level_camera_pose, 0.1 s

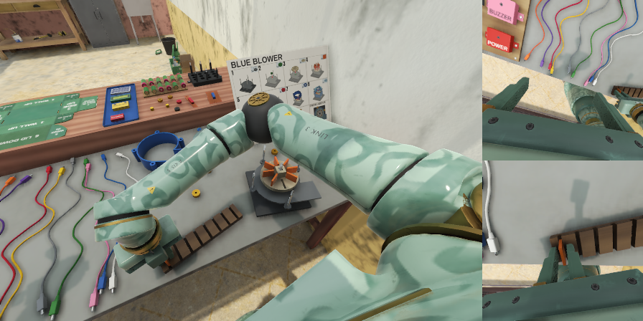R -185 489 138, 0 100 0, 79 0 61, 16. L -488 230 59, 0 100 0, 86 0 52, 110. Base. Head -31 47. Camera 522, 0 73 68, 100 0 0
R454622284500600500579500561016 L378557265500600500586500552110 B500500500 E500500

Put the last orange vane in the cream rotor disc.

R454622284500600500579500561000
